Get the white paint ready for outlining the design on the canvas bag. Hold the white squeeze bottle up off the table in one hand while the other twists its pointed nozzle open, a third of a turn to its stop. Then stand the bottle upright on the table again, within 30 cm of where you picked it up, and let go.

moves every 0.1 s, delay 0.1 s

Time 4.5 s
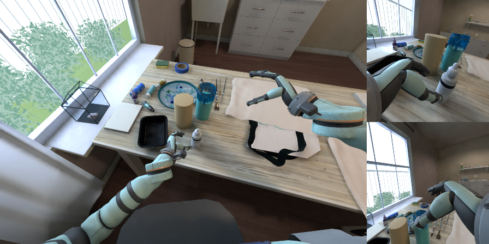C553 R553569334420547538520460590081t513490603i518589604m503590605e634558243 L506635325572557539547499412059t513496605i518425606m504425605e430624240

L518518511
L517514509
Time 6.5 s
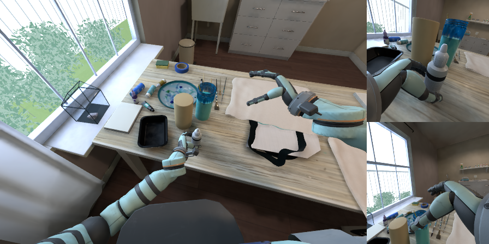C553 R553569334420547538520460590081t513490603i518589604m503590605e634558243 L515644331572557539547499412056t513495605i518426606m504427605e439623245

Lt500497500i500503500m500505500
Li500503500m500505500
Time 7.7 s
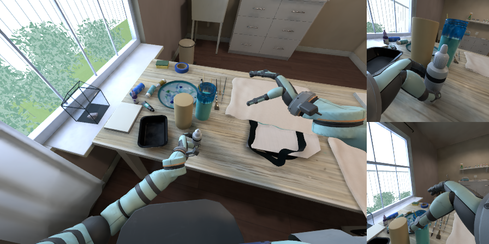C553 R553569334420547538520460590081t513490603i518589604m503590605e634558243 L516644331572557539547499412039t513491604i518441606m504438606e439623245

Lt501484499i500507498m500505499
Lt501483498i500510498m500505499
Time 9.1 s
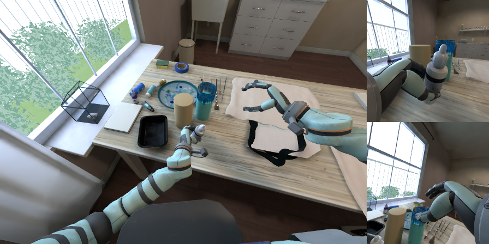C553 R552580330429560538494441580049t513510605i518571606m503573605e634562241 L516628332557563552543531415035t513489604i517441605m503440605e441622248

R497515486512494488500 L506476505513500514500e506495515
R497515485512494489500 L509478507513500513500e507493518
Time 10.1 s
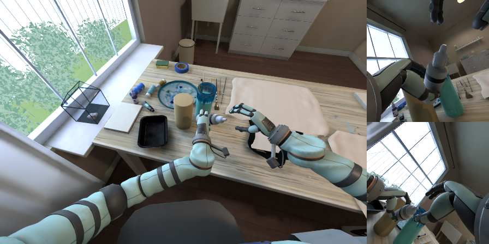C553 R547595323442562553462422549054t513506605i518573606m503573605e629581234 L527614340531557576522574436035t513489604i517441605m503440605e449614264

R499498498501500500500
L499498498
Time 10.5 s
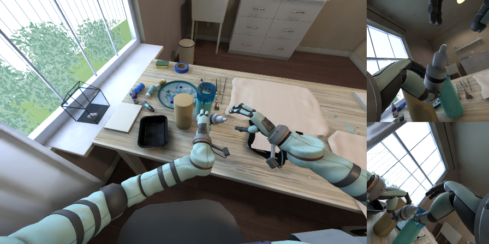C553 R547595323442561553462421549054t513506605i518573606m503573605e628582234 L527614340531557576522574436035t513489604i517441605m503440605e449614265

R495502503t500503500i500497500m500495500 L499498499501500500500
R491506507499500500500m500495500
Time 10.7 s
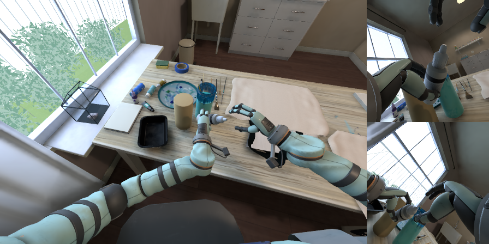C553 R546596324442561553462421549051t513507605i518571606m504570605e628582235 L527614340531557576522574436035t513489604i517441605m503441605e449614265

R488510511t500503500i500496500m500495500
R485512513t500503500i500496500m500495500
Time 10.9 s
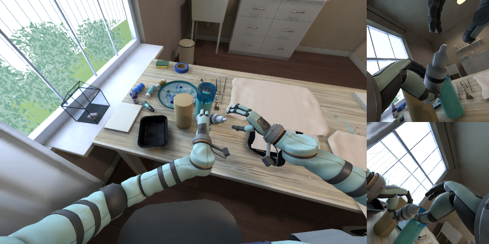C553 R543598327441562552462422549047t513509605i518569606m504567605e627584239 L527614340531556576522574436035t513489604i517441605m503441605e449614265

R485512512t500504500i500496500m500495500
R487511509i500495500m500495500
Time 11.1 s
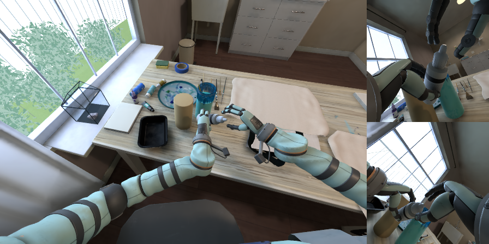C553 R540601330441562552462422549042t513511605i518567606m504564605e625588243 L527614340531557576522574436035t513489604i517441605m503440605e449614264

R491507505t500504500i500495500m500495500
R495503502t500504500i500494500m500495500
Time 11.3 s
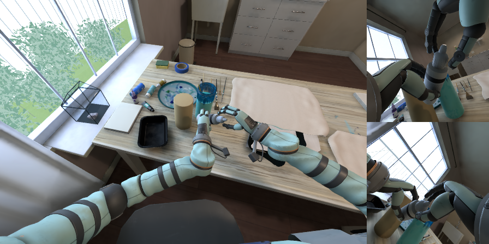C553 R539603331441562552462422549038t513512605i518564606m504562605e624589244 L527614340531557576522574436035t513489604i517441605m503441605e449614264

Rt500505500i500494500m500495500
Rt500505500i500494500m500495500
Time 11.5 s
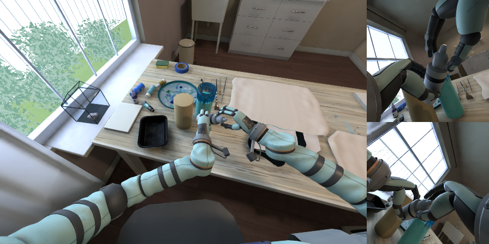C553 R538604332441562552462422549031t513515605i518560606m504558605e623590245 L527614340531556576522574436035t513489604i517441605m503441605e449614264

R499498500t500505500i500493500m500495500
Rt500506500i500493500m500495500
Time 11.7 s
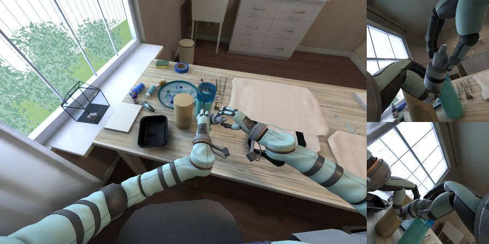C553 R538604332441562552462422549025t513518605i518556606m504555606e623590246 L527614340531556576522574436035t513489604i517441605m503441605e449614264

Rt500501500i500493500m500494500
Ri500497500m500494500
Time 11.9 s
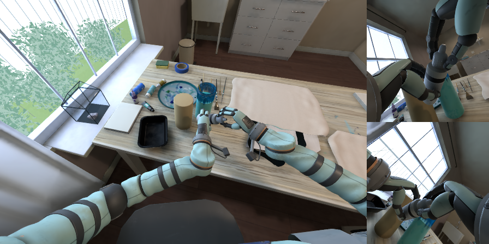C553 R538604332441562552462422549021t513519605i518553606m504552606e623590246 L527614340531557576522574436035t513489604i517441605m503441605e449614264

Ri500499499m500494499
Rt500509498i500495498m500499499
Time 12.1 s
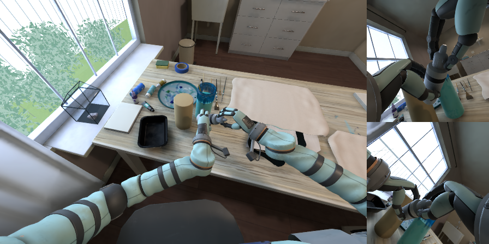C553 R538604332441562552462422549021t513517605i518552606m504550606e623590246 L527614340531557576522574436035t513489604i517442605m503441605e449614264

Rt501515497i500492498m500499499
Rt501516497i500491498
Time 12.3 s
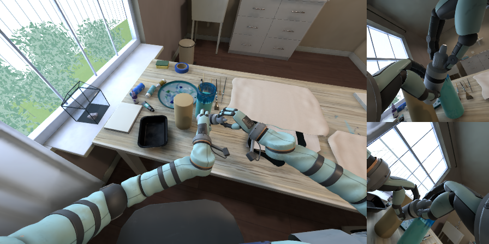C553 R538604332441562552462422549019t513518605i518552606m503550606e623590246 L527614340531556576522574436035t512489604i517442605m503441605e449614264

Rt501514497i499491497m500497498
Ri499490497
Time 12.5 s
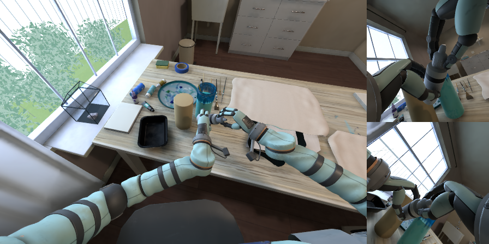C553 R538604332441562552462422549018t513520605i518552606m503550605e623590246 L527614340531557576522574436035t513489604i517442605m503441605e449614264

hold
hold
R499498498504495496500
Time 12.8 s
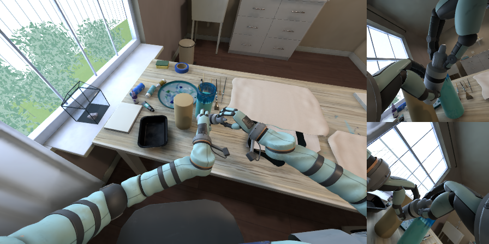C553 R538604332441562552462422549018t512520605i518552606m503550605e623590246 L527614340531557576522574436035t513489604i517442605m503441605e449614264

R499499498509490492500
R499499499514485488500
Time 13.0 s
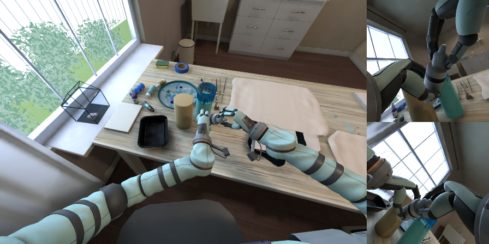C553 R538604332441562552454421541018t513520605i518552606m503550605e623589247 L527614340531556576522574436035t513489604i517442605m503441605e449614264

R499498499518481484500
R499498499522477481500e501491517
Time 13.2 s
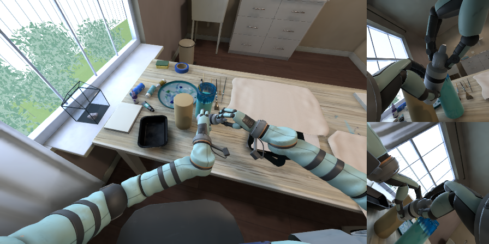C553 R538604332441562552440423523018t513520605i518552606m503550605e624587249 L527614340531556576522574436035t513489604i517442605m503441605e449614264

R499499499523475479500
R499499498523475479500t502514496i499489496
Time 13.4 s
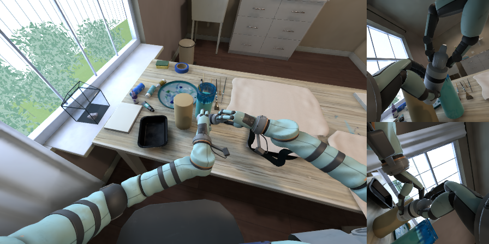C553 R538604332441562552429429504018t513520605i518552606m503550605e624586251 L527614340531556576522574436035t513489604i517442605m503441605e449615264

R499498498524475479500t502516496i499488496m500496499
R499498499524475479500t502517495i499487495m500495498
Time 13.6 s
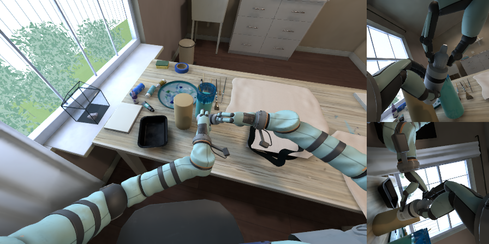C553 R538604331441562552420448471018t513520605i518552606m503550605e624581259 L527614340531556576522574436035t513489604i517442605m503441605e449614264

R500499499524475479500
R500499498523475479500
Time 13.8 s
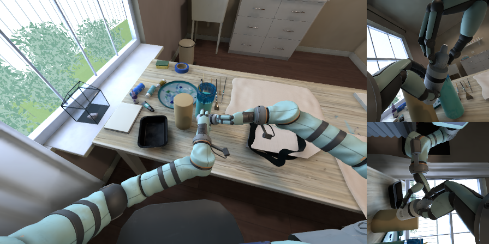C553 R538605331441561552421468448017t513520605i519551606m503549605e624576265 L527614340531556576522574436035t513489604i517442605m503441605e449614264

R499498498523475478500m501496498
R499498499524475478500
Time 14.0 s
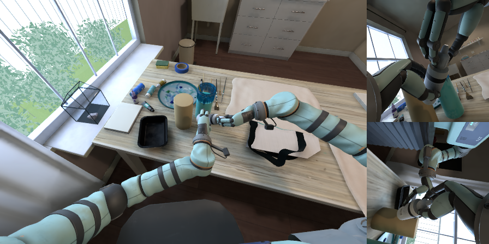C553 R538605331441562552429492430017t513520605i519551606m503549605e623571270 L527614340531556576522574436035t513489604i517442605m503441605e449614264

R499498499523476479500
R500498499522477480500
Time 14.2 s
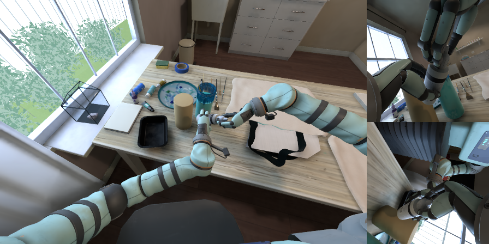C553 R538605331441562552444516418017t513520605i519551606m504549605e622566274 L527614340531556576522574436035t513489604i517442605m503441605e449614264

R500498499521479482500
R500498499518482484500t502512497i498490496m500498499
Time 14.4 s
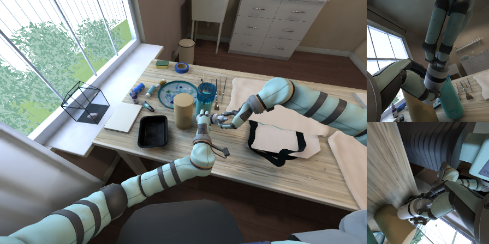C553 R538605331441562552462536415017t513520605i519551606m504549605e621562278 L527614340531556576522574436035t513489604i517442605m503441605e449614264

R499498499515485487500
R499498499511488490500t499513497
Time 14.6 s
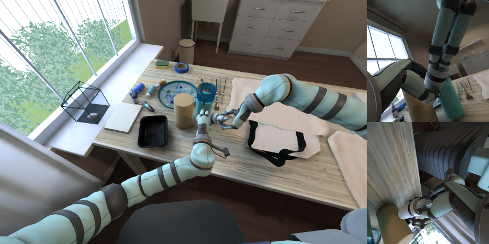C553 R538605331441562552473546415018t515520605i518552606m504549605e621561279 L527614340531556577522574437035t514489604i517442605m503441605e449614264

R499498499509491492500t498515496i500488496
R499498499505495495500t497516496i500487496m500498499
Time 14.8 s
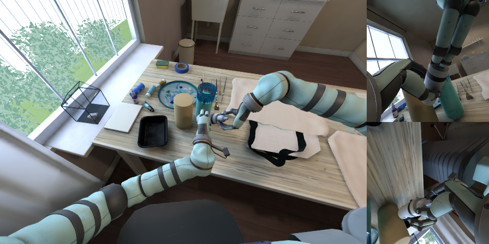C553 R538605331441562552486556418017t517520605i517552605m504548604e620558281 L527614340531556577522574437035t514489605i517442605m503441605e449614264

Rt496517496
Rt495517495
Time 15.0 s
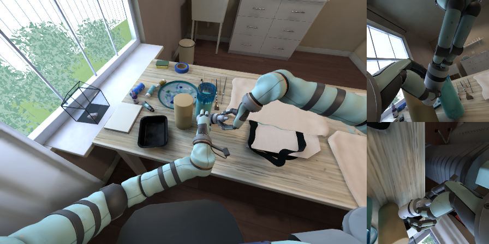C553 R538605331441562552488557418017t517521605i518552606m503548604e620558282 L527614340531556577522574437035t515489605i517442605m503441605e449614264

Rt494516495i499486495
Rt495512497i499489497
R500498498t499504499i500496499m500499500
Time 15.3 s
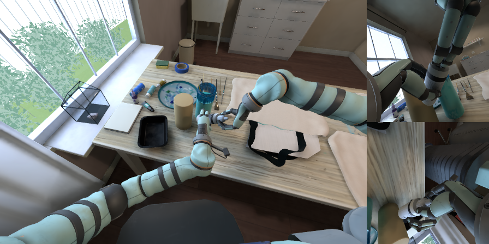C553 R538605331441562552488556418017t517521605i517553606m503549604e620558282 L527614340531556577522574437035t515489605i517442605m503441605e449614264

Rt500499500i501500500m500501500 Lt498483497i500510498m500505499
R501496497t500499500i501501500
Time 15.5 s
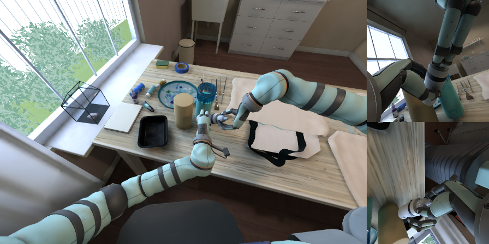C553 R538605331441562552488556418018t518520605i517553606m503549605e620557281 L527614340531556577522574437035t515489605i517442605m503441605e449614264

R503494495t499498500i500502500m500502500
R507491492t500498500i500502500m500503500
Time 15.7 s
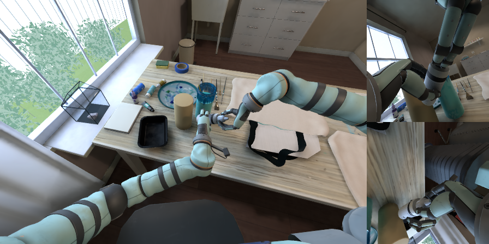C553 R539604331441562552488557418020t518519605i518555606m503549604e620557280 L527614340531556576522574437035t513489604i517442606m503441605e449614264

R510487489t499495500i500506499m500508500 L498498499499500499500
R513484486t497491500i500511499m500514501 L495499496497500497500
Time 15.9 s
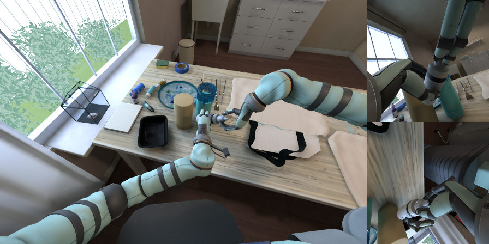C553 R541602329441562552488557419023t517518605i517556606m503552605e623554278 L527614340531557576522574436035t512489604i517442606m503441605e449615264

R515482485t497487499i500515499m500518500 L492501493495501494500
R514482485t497486500i500515500m500518501 L487502490493501490500
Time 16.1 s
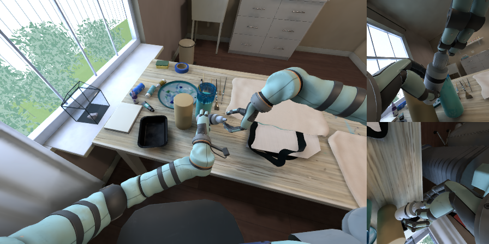C553 R544599326441562552488557419037t516513605i518563606m503561605e625550274 L526615339533558574524571434035t512489604i517442606m503441605e448616262

R513483486t498492500m500512500 L484504488490500488500
R510486488 L483507489489500487500
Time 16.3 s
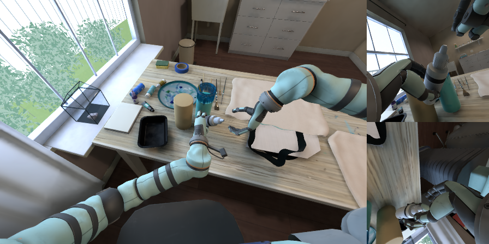C553 R547595323441562552488557419056t514504605i518573606m503572606e627546270 L523616337539560570529565429035t512489604i517442606m503441605e445618259

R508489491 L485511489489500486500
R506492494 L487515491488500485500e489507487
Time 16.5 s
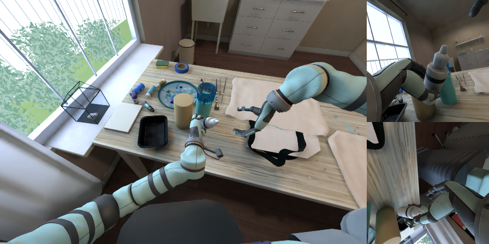C553 R550592321441562552488557419060t513502605i518575606m503575605e628544267 L520618335545561565535555424035t512489604i517442606m503441605e442620255

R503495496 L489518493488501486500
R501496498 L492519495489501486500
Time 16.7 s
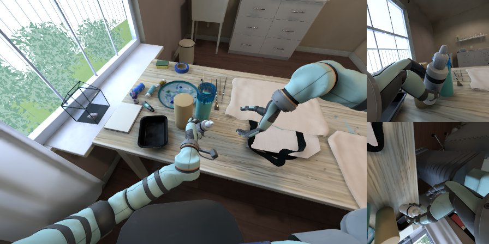C553 R551591320441562552488557419060t513502605i518575606m503576605e629542266 L518622333552562559540543419035t512489604i517442606m503441605e440621253

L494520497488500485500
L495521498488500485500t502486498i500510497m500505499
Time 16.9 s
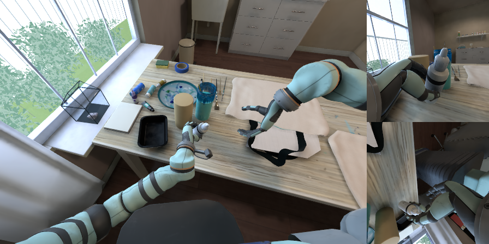C553 R551590320441562552488557419060t513502605i518575606m503576605e629542265 L517625332557561555543535416027t511484604i517445605m503444604e439621251

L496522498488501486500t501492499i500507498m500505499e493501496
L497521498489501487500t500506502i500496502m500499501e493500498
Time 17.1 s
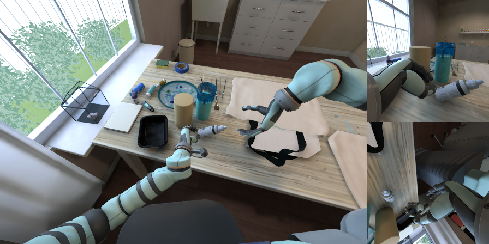C553 R551590320441562552488557419060t513502605i518575606m503576605e629542265 L516631331566558547546518413009t513472602i517453603m503448604e437622249

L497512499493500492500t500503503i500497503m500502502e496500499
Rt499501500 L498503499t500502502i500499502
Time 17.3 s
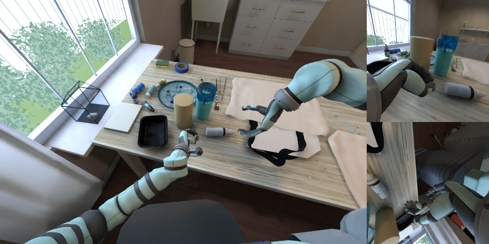C553 R551590320441562552488557419060t513502605i518575606m503576605e629542265 L516636331571556543547507412011t513474603i517452604m503448604e436622248

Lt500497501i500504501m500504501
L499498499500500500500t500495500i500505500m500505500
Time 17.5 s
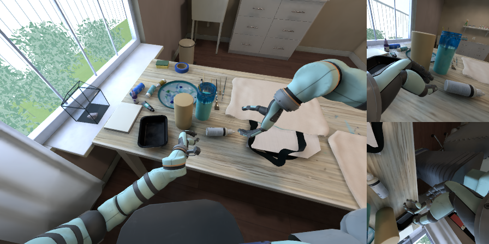C553 R551590320441562552488557419060t513503605i518575606m503576605e629542265 L516636331572556542547506412011t513474604i517451605m503450605e436622248

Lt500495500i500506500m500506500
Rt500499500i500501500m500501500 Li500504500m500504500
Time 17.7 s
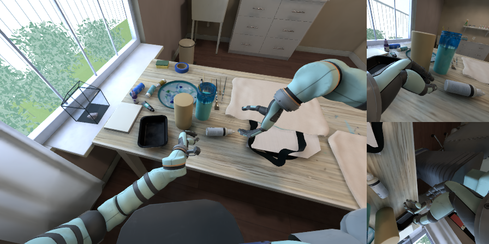C553 R551590320441562552488557419060t512503605i518575606m503576605e629542265 L516636331572556542547506412005t513471604i517454606m503453606e436622248

R500501504498499501500 L497496498t500505500i500490499m500492499
R503506513496498502500 L494492496t500512500i500484500m500488499
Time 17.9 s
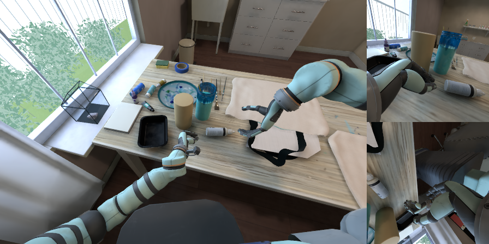C553 R552591320441562552488556418061t512503605i518576606m503576605e629543266 L515636331572556542547506412001t513469604i517456606m503455606e436622248

R505514521493497503500 L490487493t500517500i500480500m500484500
R506522526490496504500 L486483491t500518500i500480500m500484501
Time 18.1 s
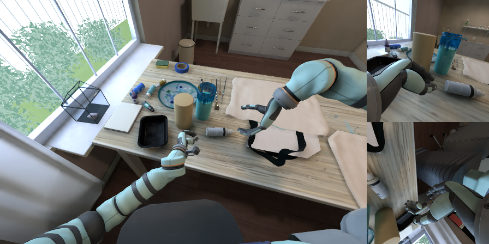C553 R553593324439563548488553416061t512502605i518576606m503576605e627547270 L514634330572556542547506412019t513477605i517445606m503446605e434622247

R505529527487496504500 L483479490t500517500i500482500m500482501
R503534525486497503500 L481477489i500488499m500486500e485500494
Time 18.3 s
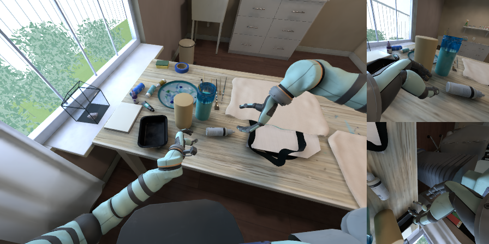C553 R554599330435565540490544411061t512502605i518576606m503576605e624553276 L511630328572556542547506412041t513488605i517433606m503436606e431623245

R501537522486497501500 L481476488e484499495
R500539519486497499500 L481477488e486499494
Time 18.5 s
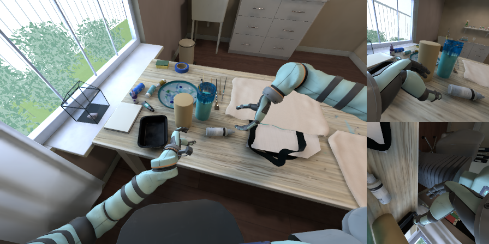C553 R555607335432567530491534406061t512502605i518576606m503576605e618559283 L506625326572556542547506412057t513495605i517425606m503426606e427622243

R500539517486497496500 L482479489e488499494
R500537515486497494500 L485481490e490499495
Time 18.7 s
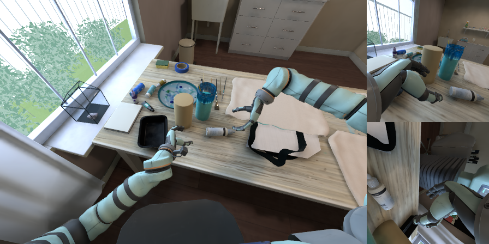C553 R555614338432569523493525404061t512502605i518576606m503576605e615561287 L504622324572556542547505412059t513496605i517424605m503425606e426622242

R501531514488498492500 L488484492
R501525513491498490500 L490487494
